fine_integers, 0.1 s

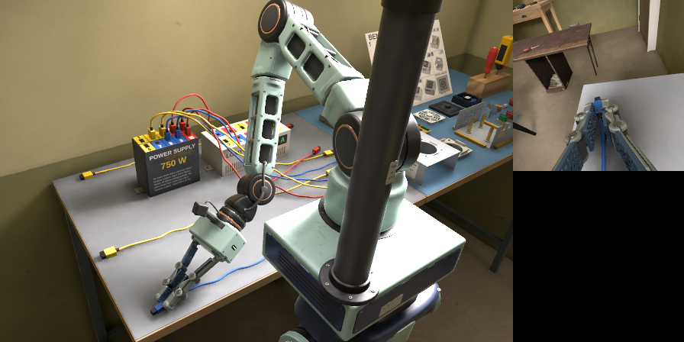R 199 311 20, -19 85 -50, 98 22 0, 11. Base. Camera -370 523 717, 67 -49 -55, -56 -82 4
19920,31063,2041,-13753,-17134,-7998,1133,0,0,0

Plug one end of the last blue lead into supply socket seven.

20676,30679,2841,-13840,-17162,-8035,0,16,-2,-3
